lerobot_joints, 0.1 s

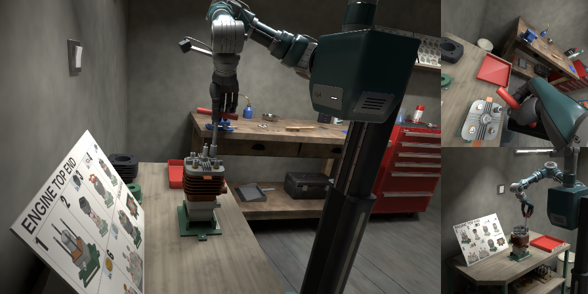R joints 113 19 -112 110 -67 101 11, 406 -47 1127, 2 10 -100, -31 -94 -10, 4, tips 15 35 125, 21 54 126, 4 55 125, -13 49 122, -28 51 109. Torso joints 818. Base. Camera 574 645 1265, -26 -92 -30, -97 23 12
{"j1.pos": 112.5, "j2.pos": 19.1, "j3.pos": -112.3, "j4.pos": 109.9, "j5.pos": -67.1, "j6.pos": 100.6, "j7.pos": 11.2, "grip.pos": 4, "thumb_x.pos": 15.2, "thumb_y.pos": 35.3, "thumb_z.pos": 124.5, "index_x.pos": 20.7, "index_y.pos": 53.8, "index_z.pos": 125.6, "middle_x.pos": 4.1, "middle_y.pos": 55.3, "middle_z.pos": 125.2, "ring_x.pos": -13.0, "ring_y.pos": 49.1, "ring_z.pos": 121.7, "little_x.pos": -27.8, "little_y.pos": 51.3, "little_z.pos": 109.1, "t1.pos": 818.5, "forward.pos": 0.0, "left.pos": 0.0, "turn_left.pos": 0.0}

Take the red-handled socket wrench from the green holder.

{"j1.pos": 112.1, "j2.pos": 19.2, "j3.pos": -112.6, "j4.pos": 110.1, "j5.pos": -67.7, "j6.pos": 100.3, "j7.pos": 11.3, "grip.pos": 0, "thumb_x.pos": 16.2, "thumb_y.pos": 66.3, "thumb_z.pos": 109.5, "index_x.pos": 19.7, "index_y.pos": 39.8, "index_z.pos": 118.6, "middle_x.pos": 4.1, "middle_y.pos": 47.3, "middle_z.pos": 121.2, "ring_x.pos": -12.0, "ring_y.pos": 45.1, "ring_z.pos": 119.7, "little_x.pos": -27.9, "little_y.pos": 49.2, "little_z.pos": 108.1, "t1.pos": 818.5, "forward.pos": 0.0, "left.pos": 0.0, "turn_left.pos": 0.0}
